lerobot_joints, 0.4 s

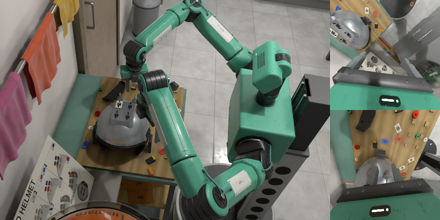R joints 119 27 -108 95 -64 84 -49, 581 -91 240, 0 1 -100, -93 -37 0, 39. L joints 138 48 -101 104 -52 106 -83, 462 240 415, -1 0 -100, -62 79 0, 110. Torso joints 504. Base. Camera 388 966 1350, 3 -66 -75, -98 -15 10
{"right_j1.pos": 119.4, "right_j2.pos": 26.7, "right_j3.pos": -108.2, "right_j4.pos": 94.9, "right_j5.pos": -64.0, "right_j6.pos": 83.9, "right_j7.pos": -48.9, "right_grip.pos": 36, "left_j1.pos": 138.2, "left_j2.pos": 47.6, "left_j3.pos": -101.3, "left_j4.pos": 104.4, "left_j5.pos": -52.2, "left_j6.pos": 105.9, "left_j7.pos": -83.0, "left_grip.pos": 100, "t1.pos": 504.0, "forward.pos": 0.0, "left.pos": 0.0, "turn_left.pos": 0.0}

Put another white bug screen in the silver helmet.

{"right_j1.pos": 115.3, "right_j2.pos": 37.4, "right_j3.pos": -111.9, "right_j4.pos": 105.7, "right_j5.pos": -71.7, "right_j6.pos": 79.3, "right_j7.pos": -63.9, "right_grip.pos": 36, "left_j1.pos": 138.2, "left_j2.pos": 47.6, "left_j3.pos": -101.3, "left_j4.pos": 104.4, "left_j5.pos": -52.2, "left_j6.pos": 105.9, "left_j7.pos": -83.0, "left_grip.pos": 100, "t1.pos": 503.9, "forward.pos": 0.0, "left.pos": -0.1, "turn_left.pos": 0.0}
